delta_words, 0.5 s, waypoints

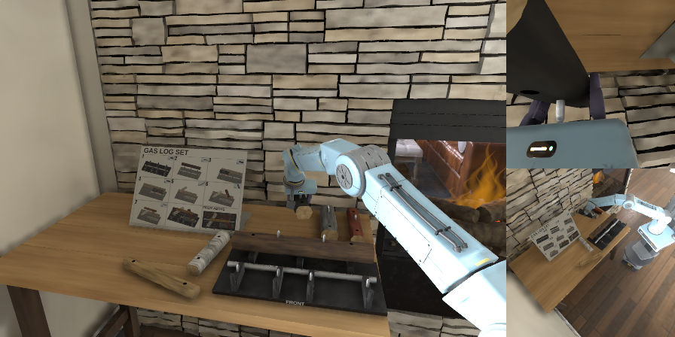R 123 505 1084, -3 91 41, -100 -1 -6, 55. Base. Camera 615, -1 33 94, 100 2 0

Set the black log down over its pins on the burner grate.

R left 3 up 39 near 63 cw 22 close 10 B500500500
